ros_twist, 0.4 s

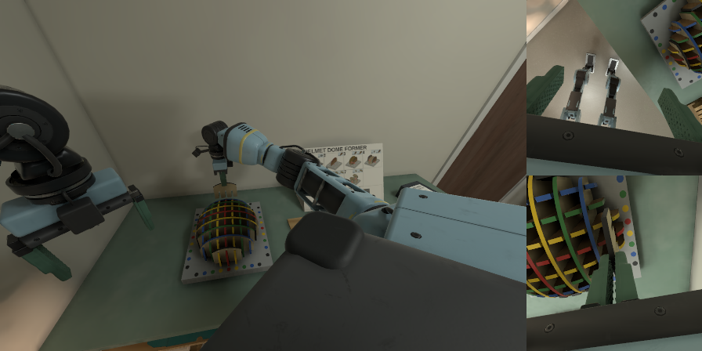R 615 -393 197, 0 -1 -100, 77 -63 0, 5. L 431 -31 358, 0 0 -100, 0 -100 0, 110. Base. Head -49 34. Camera 116 -66 623, 54 -62 -56, -75 -66 0

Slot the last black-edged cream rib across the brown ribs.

right_twist: {linear: {x: 0.000, y: 0.000, z: -0.072}, angular: {x: 0.00, y: 0.00, z: 0.00}}
right_gripper: {position: 0.000}
left_twist: {linear: {x: 0.000, y: 0.000, z: 0.000}, angular: {x: 0.00, y: 0.00, z: 0.00}}
left_gripper: {position: 0.110}
cmd_vel: {linear: {x: 0.000, y: 0.000}, angular: {z: 0.000}}
head: {pan: 0.00, tilt: 0.00}
